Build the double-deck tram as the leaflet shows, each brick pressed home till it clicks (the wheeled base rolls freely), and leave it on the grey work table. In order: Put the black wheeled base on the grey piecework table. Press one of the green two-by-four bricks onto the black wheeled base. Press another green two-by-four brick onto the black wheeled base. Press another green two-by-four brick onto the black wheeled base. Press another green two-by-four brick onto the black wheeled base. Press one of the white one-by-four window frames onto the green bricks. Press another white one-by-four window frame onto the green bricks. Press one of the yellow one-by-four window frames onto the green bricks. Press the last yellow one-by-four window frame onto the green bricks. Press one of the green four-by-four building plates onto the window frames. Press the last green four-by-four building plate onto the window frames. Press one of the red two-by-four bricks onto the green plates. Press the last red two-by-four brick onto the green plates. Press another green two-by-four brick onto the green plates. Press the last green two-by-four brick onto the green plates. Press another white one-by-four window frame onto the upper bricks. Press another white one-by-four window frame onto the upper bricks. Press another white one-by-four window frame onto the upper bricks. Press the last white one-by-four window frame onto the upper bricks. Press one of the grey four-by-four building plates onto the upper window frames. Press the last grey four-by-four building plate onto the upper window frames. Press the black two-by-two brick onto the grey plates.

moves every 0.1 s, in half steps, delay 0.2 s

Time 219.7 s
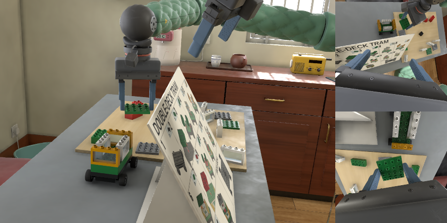C518 R483580490501600500400501491063e544518601 L522530438468587538554484583110e642528358

R472512405500522503500
R482526431499516502500
R489532457499510502500
R493528474
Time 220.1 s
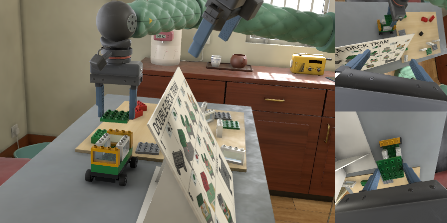C518 R474579466501600501401501513063e547520571 L522530437468587538554484583110e641528358

R499526489
R503522497
R504514501499500502500
hold
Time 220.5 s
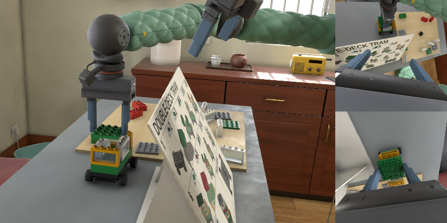C518 R472585459501600500402500518063e549525562 L522530438468587538554484583110e641528358

hold
hold
hold
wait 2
R502504501
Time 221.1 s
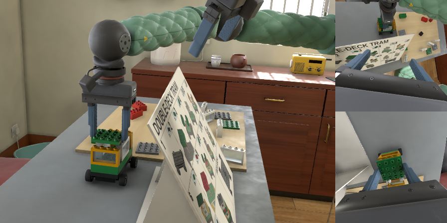C518 R472588459500600500402500518063e549526562 L522530438468587538554484583110e642528358

R502512501
R502512501
R503506503
R503502503
R503502505
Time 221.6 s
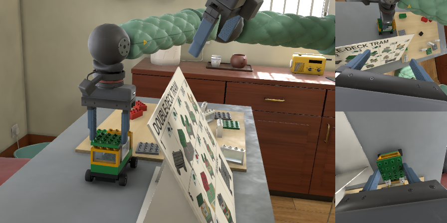C518 R472590459500600500402500518063e549527561 L522530438468587538554484583110e641528358

R502510504
R503518503
R503524503
R503528503
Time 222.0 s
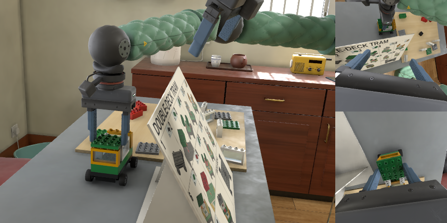C518 R472590459500600500402500518063e549528561 L522530438468587538554484583110e641528358

hold
hold
R502508504
R502496504
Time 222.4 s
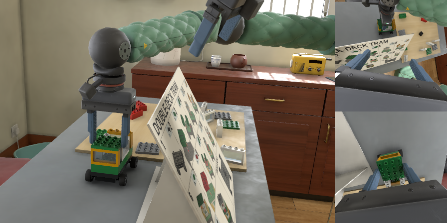C518 R472592459499600500402500518063e549529560 L522530438468587538554484583110e641528358

R503492505
hold
hold
hold
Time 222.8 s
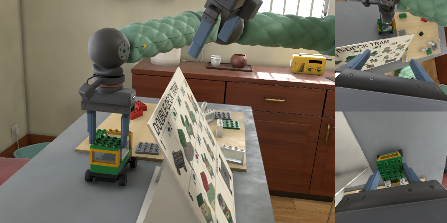C518 R472592458500600500402500517063e549528561 L522530437468587538554484583110e641528358

hold
R503496503500500500511
hold
hold
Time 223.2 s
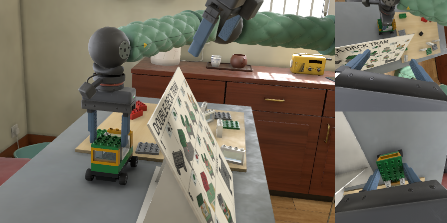C518 R472591459500600500402500518063e549528562 L522530438468587538554484583110e642528358

hold
hold
hold
R505472509500500500503
R511450525
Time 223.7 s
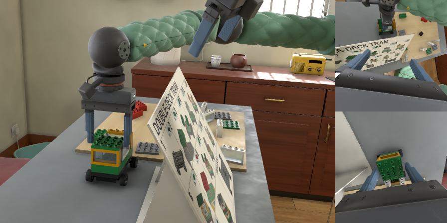C518 R472591459500600500402500518074e549528561 L522530438468587538554484583110e641528358

R526448563e487462557
R542468600
R549486623500498500500
R555502631
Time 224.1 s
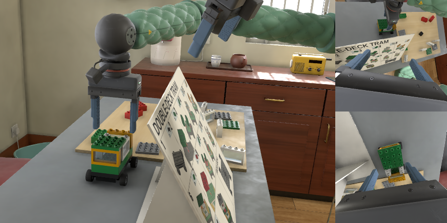C518 R475584467500600500402500518077e547522570 L522530438468587538554484583110e641528358

R560510629
R562512629
R568512626501498498500
R573512625
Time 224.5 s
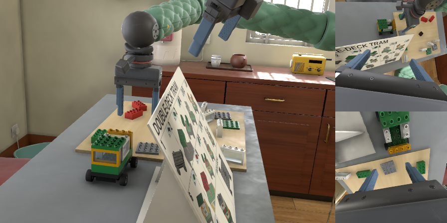C518 R487584492499600500401499516077e545516602 L522530438468587538554484583110e642528358

R580510620500498497500e519506619
R587510615498498499500e526502617
R595512609e529504609
R600512602501498498500e533506602
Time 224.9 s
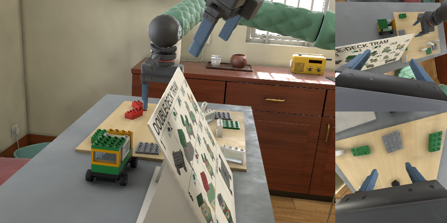C518 R503587517500600500401500515077e548515631 L522530438468587538554484583110e642528358

R606512595e533512592
R611512589501498498500e535512586
R618512584e540508587
R617512581500498497500e540510577
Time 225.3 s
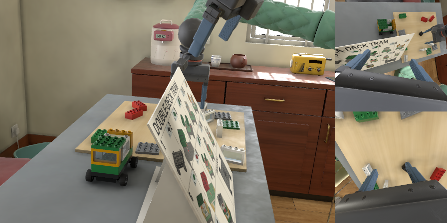C518 R524590537499600500401499514077e557514655 L522530438468587538554484583110e642528358

R619514579500498497500e543514580
R611516573e541518570
R590524558500498500500e530522548
R558530540
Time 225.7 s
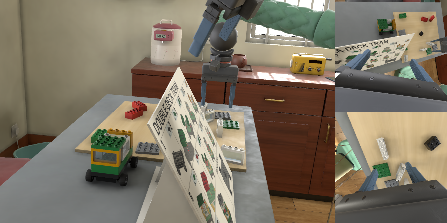C518 R548593553500600500401500513077e567515674 L522530438468587538554484583110e642528358

R530526520
R511516509
R503506503501500498500
hold
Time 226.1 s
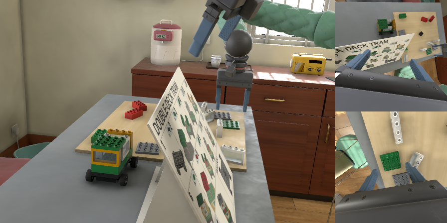C518 R558598560499600500401499512077e572519683 L522530438468587538554484583110e642528358

hold
hold
R503510503
R502526504500498500500
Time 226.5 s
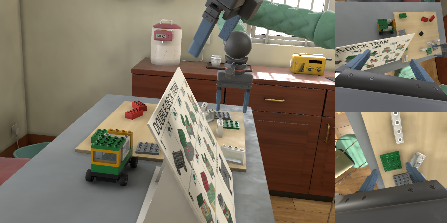C518 R558599560500600500401500512077e572519683 L522530438468587538554484583110e642528358

R502546504
R502556504e489528494
R503546503
R502524501
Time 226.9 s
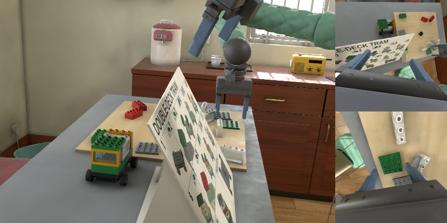C518 R559606560500600500401500511077e571522682 L522530438468587538554484583110e642528358

R502508501
hold
hold
R502496501500500500473
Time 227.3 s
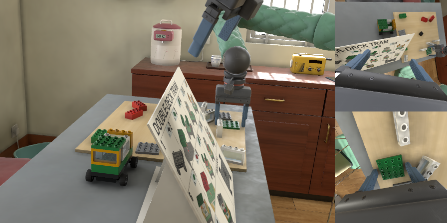C518 R559611560500600500401500511077e570525681 L522530438468587538554484583110e642528358

R502498501
hold
hold
hold
hold
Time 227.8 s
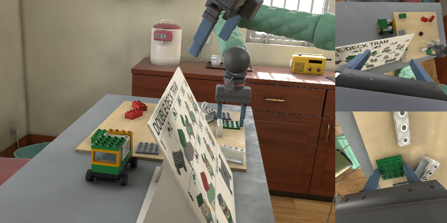C518 R559611560500600500401500511063e570525681 L522530438468587538554484583110e642528358

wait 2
R500484503
R500466503
R497448497
R489438491
R469434477e488468480
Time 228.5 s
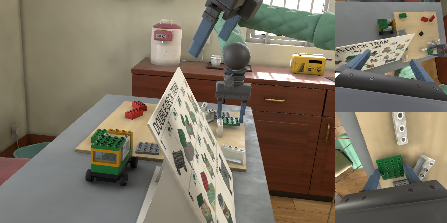C518 R558607560500600500401500511063e571524682 L522530438468587538554484583110e642528358

R450438464500502500500e476468457
R429448447e464474440
R417462437e458486432
R406472428499502502500e452494414
